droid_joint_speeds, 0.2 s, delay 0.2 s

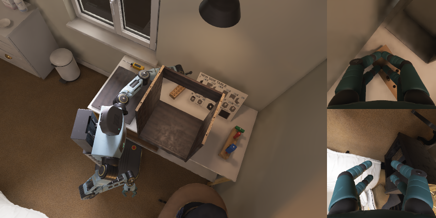R joints -44 25 -14 127 -19 -92 28, 180 -332 619, 0 -50 -87, 100 0 0, 40, tips 19 -28 131, 19 28 131, -19 28 131, -19 -28 131. L joints 66 65 -68 46 86 -59 84, 556 635 810, 39 11 -91, 28 -96 0, 0, tips 19 7 131, 19 -7 132, -19 -10 132, -19 10 132. Torso joints 612. Base. Camera 304 -388 2448, 4 41 -91, 99 8 8

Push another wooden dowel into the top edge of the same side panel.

[0.00, 0.00, 0.00, 0.00, 0.00, 0.00, 0.00, 0.64, 0.000, 0.000, 0.000, 0.000, 0.000, 0.000, 0.000, 0.000, 0.000, 0.000, 0.000, 0.000, 0.00, 0.00, 0.00, 0.01, 0.00, 0.00, 0.00, 1.00, 0.000, 0.000, 0.000, 0.000, -0.007, 0.001, 0.000, -0.008, 0.001, 0.000, 0.007, 0.001, 0.000, 0.000, 0.000, 0.00]
